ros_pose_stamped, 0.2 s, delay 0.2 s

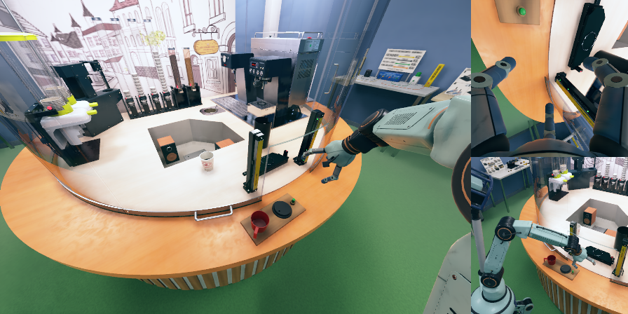R 534 -146 199, 45 15 -88, 89 5 46, 116, tips 0 -66 147, 57 33 147, -57 33 147. Base. Camera 69 207 612, 79 -3 -62, -3 -100 0
pose: {position: {x: 0.5338, y: -0.1457, z: 0.1986}, orientation: {x: 0.656, y: 0.714, z: 0.214, w: 0.116}}
gripper: {position: 0.1158}
thumb: {thumb_x: 0.0000, thumb_y: -0.0659, thumb_z: 0.1465}
index: {index_x: 0.0570, index_y: 0.0330, index_z: 0.1467}
middle: {middle_x: -0.0571, middle_y: 0.0330, middle_z: 0.1467}
base: {forward: 0.0000, left: 0.0000, turn_left: 0.000}

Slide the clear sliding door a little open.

pose: {position: {x: 0.5692, y: -0.1872, z: 0.1891}, orientation: {x: 0.795, y: 0.513, z: 0.306, w: 0.107}}
gripper: {position: 0.1162}
thumb: {thumb_x: 0.0000, thumb_y: -0.0658, thumb_z: 0.1468}
index: {index_x: 0.0568, index_y: 0.0328, index_z: 0.1466}
middle: {middle_x: -0.0568, middle_y: 0.0328, middle_z: 0.1466}
base: {forward: -0.0002, left: 0.0001, turn_left: 0.000}
